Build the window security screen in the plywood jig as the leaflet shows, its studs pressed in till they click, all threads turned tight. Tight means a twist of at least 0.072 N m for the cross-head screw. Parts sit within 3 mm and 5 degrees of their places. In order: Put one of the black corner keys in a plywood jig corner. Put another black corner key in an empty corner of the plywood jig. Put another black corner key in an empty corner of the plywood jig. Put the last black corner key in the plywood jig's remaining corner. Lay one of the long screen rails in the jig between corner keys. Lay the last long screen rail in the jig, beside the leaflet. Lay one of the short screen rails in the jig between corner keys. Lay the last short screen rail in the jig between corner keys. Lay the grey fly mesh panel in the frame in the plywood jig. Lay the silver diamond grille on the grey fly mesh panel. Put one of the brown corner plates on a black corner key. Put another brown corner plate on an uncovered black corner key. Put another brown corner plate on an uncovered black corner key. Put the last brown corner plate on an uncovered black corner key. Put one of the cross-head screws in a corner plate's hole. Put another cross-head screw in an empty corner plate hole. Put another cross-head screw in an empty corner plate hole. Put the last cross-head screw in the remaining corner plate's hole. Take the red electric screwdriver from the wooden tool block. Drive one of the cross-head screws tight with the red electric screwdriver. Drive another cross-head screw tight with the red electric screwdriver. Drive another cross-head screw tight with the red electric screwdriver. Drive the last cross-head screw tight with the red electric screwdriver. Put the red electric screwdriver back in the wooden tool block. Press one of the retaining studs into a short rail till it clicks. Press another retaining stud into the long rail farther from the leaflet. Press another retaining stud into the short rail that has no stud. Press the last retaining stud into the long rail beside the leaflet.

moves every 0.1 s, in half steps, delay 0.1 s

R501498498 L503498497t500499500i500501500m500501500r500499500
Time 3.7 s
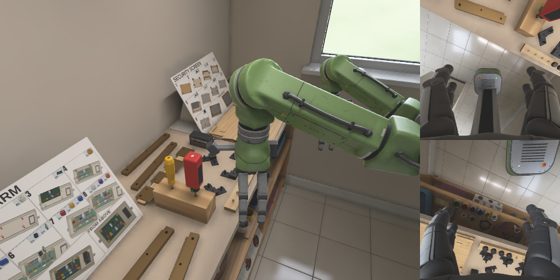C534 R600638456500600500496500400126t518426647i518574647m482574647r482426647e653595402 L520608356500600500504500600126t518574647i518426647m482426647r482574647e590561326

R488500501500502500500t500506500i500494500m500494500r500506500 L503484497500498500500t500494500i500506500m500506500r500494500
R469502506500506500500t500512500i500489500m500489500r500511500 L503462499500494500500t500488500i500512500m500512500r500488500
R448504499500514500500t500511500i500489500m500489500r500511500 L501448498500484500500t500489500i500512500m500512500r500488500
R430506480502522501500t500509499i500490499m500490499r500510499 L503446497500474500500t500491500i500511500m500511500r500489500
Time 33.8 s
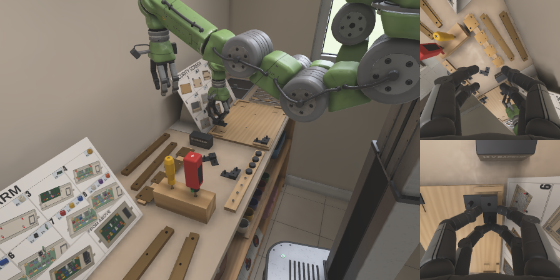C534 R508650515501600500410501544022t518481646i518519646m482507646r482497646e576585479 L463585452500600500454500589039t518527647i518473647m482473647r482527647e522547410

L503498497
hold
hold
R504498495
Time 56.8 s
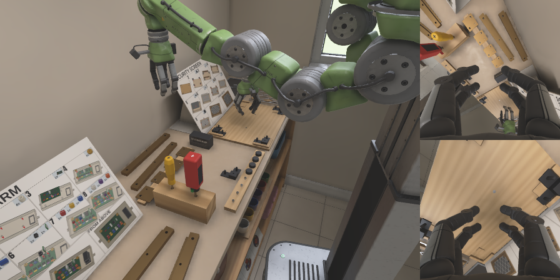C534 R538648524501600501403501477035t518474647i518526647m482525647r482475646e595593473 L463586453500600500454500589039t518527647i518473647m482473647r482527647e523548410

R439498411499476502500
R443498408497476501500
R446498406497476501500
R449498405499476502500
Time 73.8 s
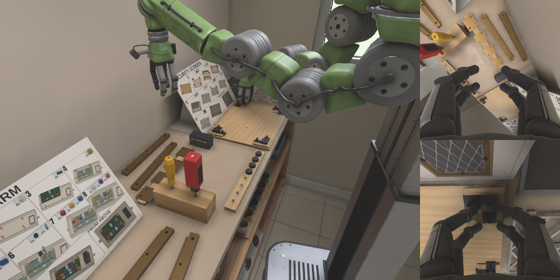C534 R547661582499600501543500590041t518473647i518530647m482521645r482476646e582583514 L463586453500600500454500589039t518527647i518473647m482473647r482527647e523547410

Rt500503500i500494500m500509502
Rt500503500m500509502
R502494496
R502482496i500497499m500508502e500506500 Le497498501
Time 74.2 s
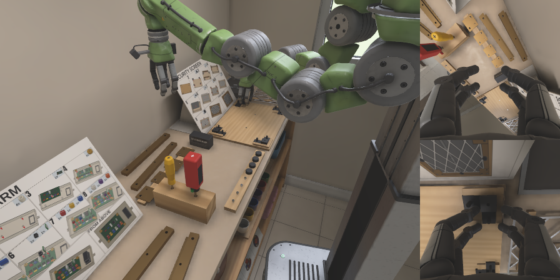C534 R547661582499600501543500590034t518476647i518526647m482525646r482476646e582583514 L463586453500600500454500589039t518527647i518473647m482473647r482527647e523547410

R502466496500498500500t500497500i500502499m500505501r500496500
R501452492500496500500m500499500
R497452477500488500500t500497500i500503500m500497500r500497500
R493466457500476500500
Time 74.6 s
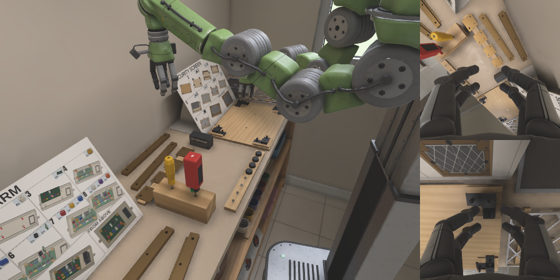C534 R547654581499600501541500591037t518473647i518527646m482530647r482473646e583582511 L463586453500600500454500589039t518527647i518473647m482473647r482527647e523547410

R490476445500468500500
R490484440498464499500
R488488440498462499500
R488492440498462499500
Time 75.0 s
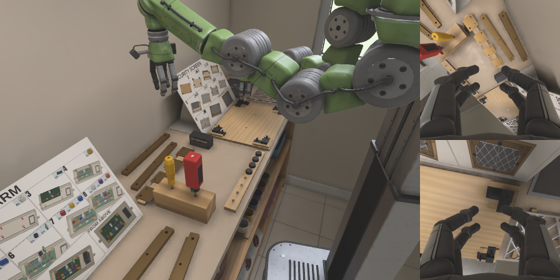C534 R545650570499600501518499598039t518473647i518527646m482528647r482473646e585584501 L463586453500600500454500589039t518527647i518473647m482473647r482527647e523547410

R488494440498462499500
R490496440500462500500
R488498440500462500500
R488498438498462499500
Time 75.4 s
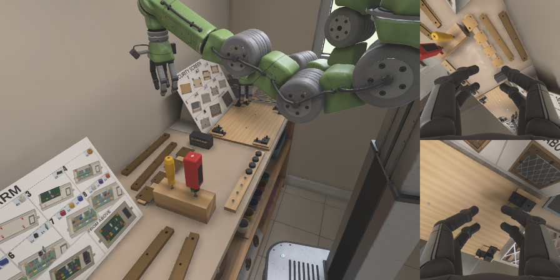C534 R542649555499600501486499599039t518473647i518527646m482528647r482473646e587586491 L463586453500600500454500589039t518527647i518473647m482473647r482527647e523547410

R488498438498464499500
R488498440498464499500
R489500442498462499500
R490502440498462499500
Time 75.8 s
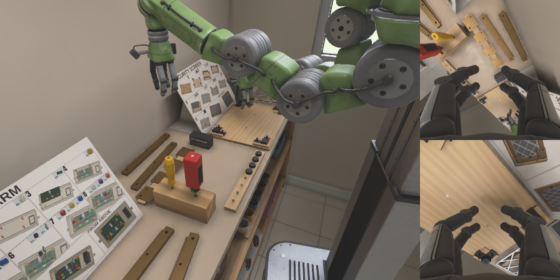C534 R539648544500600501462499593039t518473647i518527646m482528647r482473646e590587484 L463586453500600500454500589039t518527647i518473647m482473647r482527647e523547410

R491502443500466500500
R491500448500470500500
R493500457498474499500
R496500470498482499500
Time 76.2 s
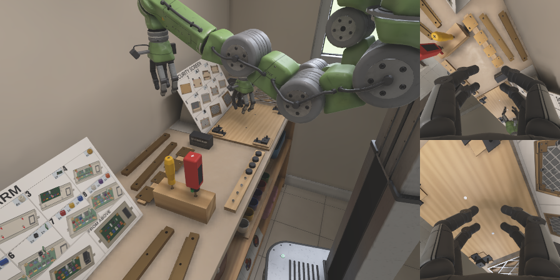C534 R537649533500600501440499580039t518473647i518527646m482528647r482473646e592589478 L463586453500600500454500589039t518527647i518473647m482473647r482527647e523547410

R497500481498490499500
Re497556503
hold
hold
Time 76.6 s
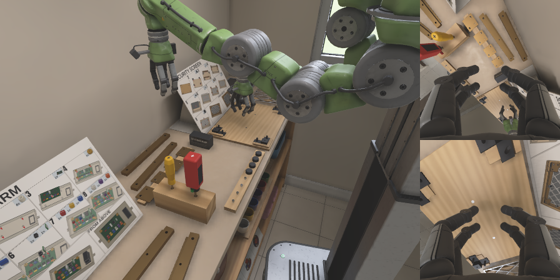C534 R536649530500600500435500576039t518473647i518527646m482528647r482473646e592589477 L463586453500600500454500589039t518527647i518473647m482473647r482527647e523547410

B500501501
B503509506
B507523516
R498498490502500501500 B511537525
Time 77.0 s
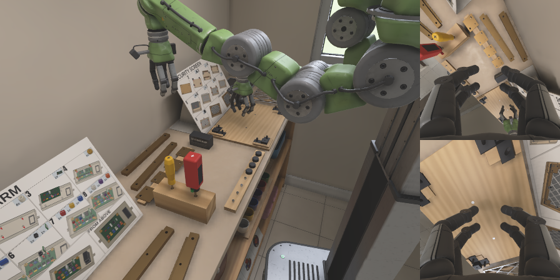C534 R534650528500600499434501575039t518473647i518527646m482528647r482473646e589589472 L462585450500600500453500588039t518527647i518473647m482473647r482527647e520547404

B512544529
B512542528
B509532522
B505517511
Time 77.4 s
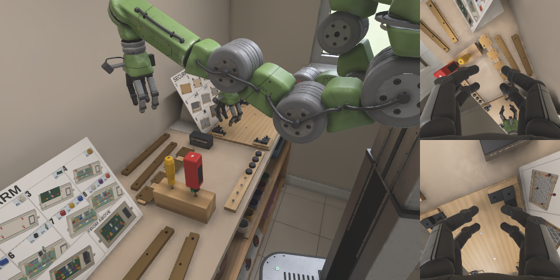C534 R514649501500600501428500570039t518473647i518527646m482528647r482473646e575589454 L447586417501600501446500584039t518527647i518473647m482473647r482527647e512547381

B504510507
B508517513
B513531522
B517541528
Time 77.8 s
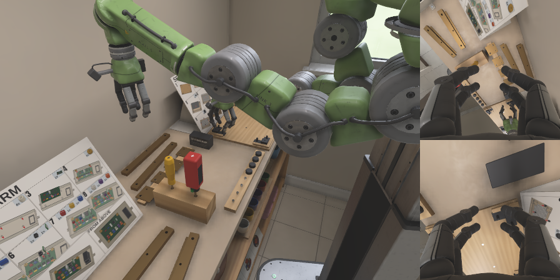C534 R509650496499600499426500567039t518473647i518527646m482528647r482473646e568589446 L447585411499600499443500582039t518527647i518473647m482473647r482527647e508547370

B517542529
R493490477 B514535525
B508520514
hold
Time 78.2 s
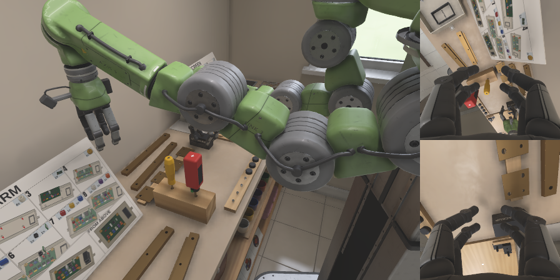C534 R489648466501600502421500561039t518473647i518527646m482528647r482473646e557589429 L432587374501600502436499577039t518527647i518473647m482473647r482527647e502547349

hold
hold
hold
hold
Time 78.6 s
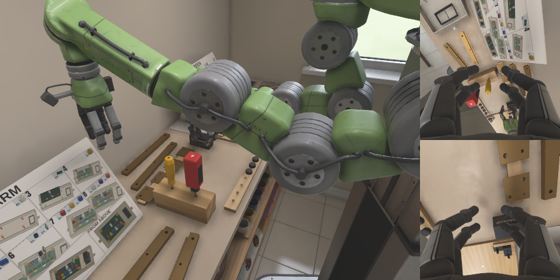C534 R492650473499600499421500561039t518473647i518527646m482528647r482473646e557589430 L437585383499600499437500577039t518527647i518473647m482473647r482527647e503547351

hold
hold
hold
hold
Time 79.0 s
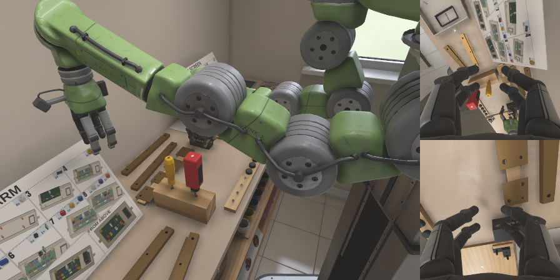C534 R490649468500600501421500561039t518473647i518527646m482528647r482473646e557589429 L434586377500600501436500577039t518527647i518473647m482473647r482527647e502547350

R503500508 L508496510 B500500500
R480498495500496500500
R455496484500492500500
R430492475500490500500
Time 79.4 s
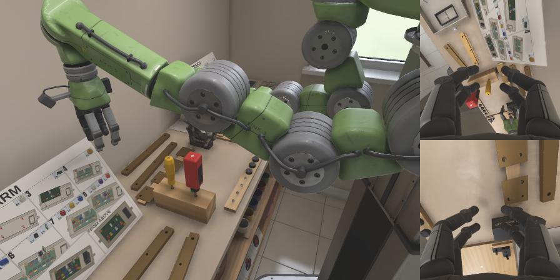C534 R488649469500600500419500559039t518473647i518527646m482528647r482473646e553589431 L435585380500600500436500577039t518527647i518473647m482473647r482527647e502547350

R414492472500486500500
R406494475499484502500
R403498476501484503500
R403500476501484503500
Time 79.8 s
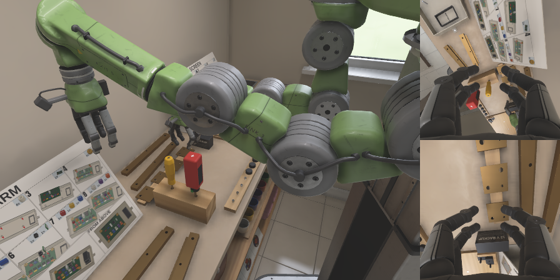C534 R468648464501600499414501551039t518473647i518527646m482528647r482473646e537586434 L434586379500600500436500577039t518527647i518473647m482473647r482527647e502547350

R404504474499484502500
R413512474499486502500
R427520476500488504500
R456526485500492504500
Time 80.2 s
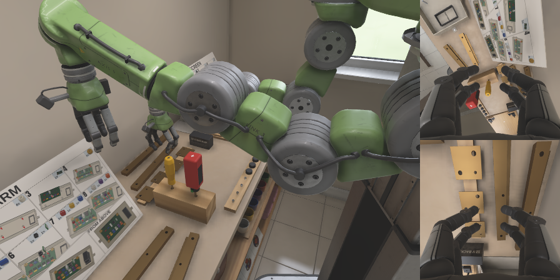C534 R448651459501600499409502541039t518473647i518527646m482528647r482473646e520582436 L434586379500600500436500577039t518527647i518473647m482473647r482527647e502547350

R483526494
R500518500
R504506500501500503500
L506498496
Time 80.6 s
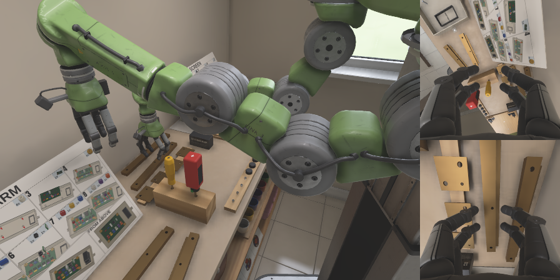C534 R444656458500600499408501539039t518473647i518527646m482528647r482473646e518583436 L434586379500600500436500577039t518527647i518473647m482473647r482527647e503547350

hold
hold
hold
hold
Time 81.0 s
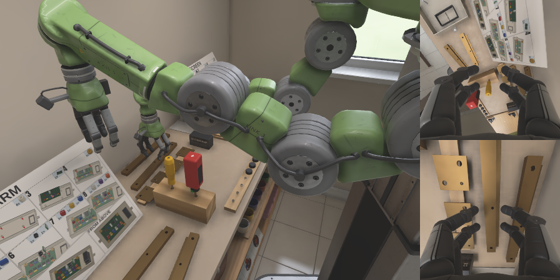C534 R444656458500600499408500539039t518473647i518527646m482528647r482473646e518583436 L435586379500600500436500577039t518527647i518473647m482473647r482527647e503547350

hold
hold
R503496497
hold
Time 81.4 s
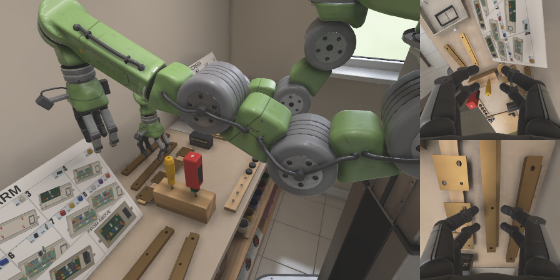C534 R444656458500600499408500539039t518473647i518527646m482528647r482473646e518583436 L435586379500600500436500577039t518527647i518473647m482473647r482527647e503547350

hold
hold
R501516494 L503498497
R500534489503500499500
R500536489
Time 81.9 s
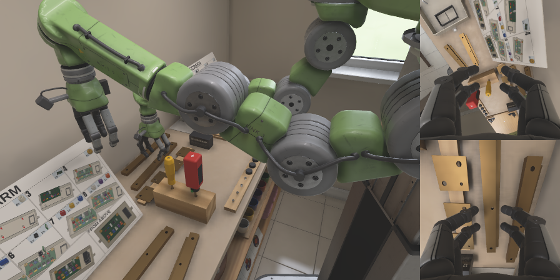C534 R444658457500600499408500539039t518473647i518527646m482528647r482473646e517585435 L435586379500600500436500577039t518527647i518473647m482473647r482527647e503547350

R502526495t500503500i500498500m500497500r500503500
R503518499t500503499i500496499m500495498r500504499
R503512499t500509498i500488497m500487496r500512497
R503506497t500501500i500498500m500497500r500502500
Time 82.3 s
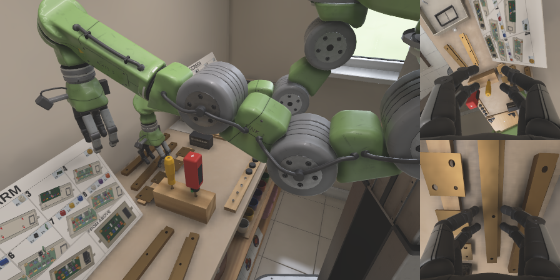C534 R443664456500600500408500539033t518475646i518525646m482524646r482475646e517586435 L434586379500600500436500577039t518527647i518473647m482473647r482527647e503547350

R503504497t500506499i500492498m500491498r500509498
Rt500496501i500504502m500505502r500496502
R503502497t500497501i500505502m500505502r500495502
Rt500496501i500506502m500506502r500494502
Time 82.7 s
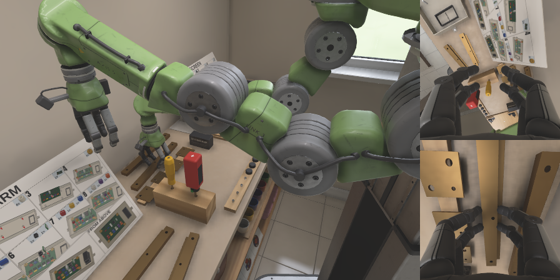C534 R443665456500600500408500539028t518477646i518522646m482522646r482478646e517587435 L435586379500600500436500577039t518527647i518473647m482473647r482527647e503547350

Ri500503501m500503501r500498501
Rt500499500r500500499
Rt500503500i500498500m500498500r500505499
Rt500503499i500496499m500496499r500506498
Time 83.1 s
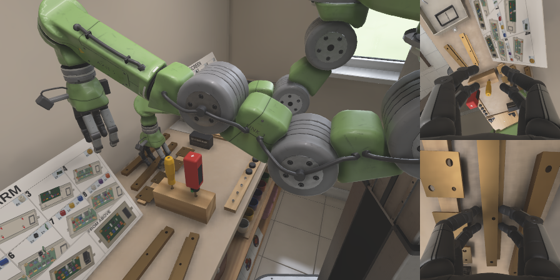C534 R444665456500600500408500539032t518475647i518524647m482524647r482476647e517587435 L435586379500600500436500577039t518527647i518473647m482473647r482527647e502547350

Rt500508497i500488496m500488496r500513496
Rt500514496i500479493m500479493r500520493
Rt500515495i500477491m500477491r500523491
Ri500479492
Rt500512496i500482493m500481493r500519493
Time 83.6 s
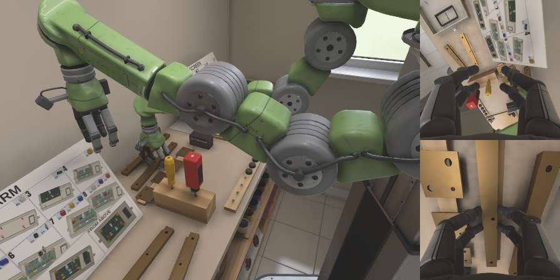C534 R444666456500600500408500539022t518480645i518519645m482519645r482481645e517587435 L435586379500600500436500577039t518527647i518473647m482473647r482527647e503547350

Rt500509497i500485495m500484495r500516495
R501498498t500511496i500483494m500482493r500518493
Rt500513495i500480492m500479491r500522491
Rt500514495i500479492m500478491r500523491
Ri500479491
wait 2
R503486499
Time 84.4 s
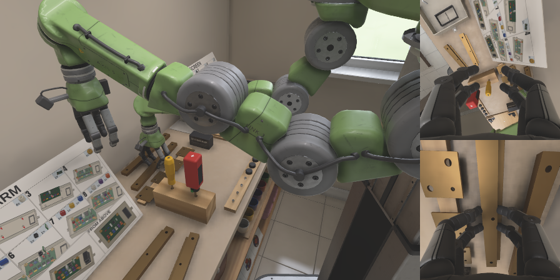C534 R443666456500600500408500539022t518480646i518519645m482519645r482481646e517587435 L435586379500600500436500577039t518527647i518473647m482473647r482527647e503547350

R503470499
R503454497
R503440497
R503420497
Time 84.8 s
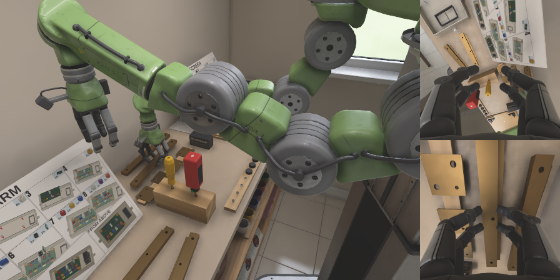C534 R443659456500600500408500539022t518480646i518519645m482519646r482481646e518584435 L434586379500600500436500577039t518527647i518473647m482473647r482527647e503547350

R506408501
R532422512
R562444528
R584468538
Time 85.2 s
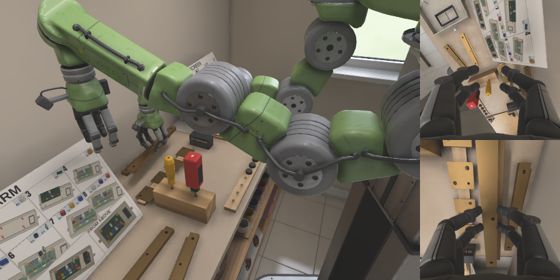C534 R448643458499600501408499539022t518480646i518519645m482519646r482481646e524579435 L434586379500600500436500577039t518527647i518473647m482473647r482527647e503547350

R597484543
R602494546499502497500
R599496547
R599500547
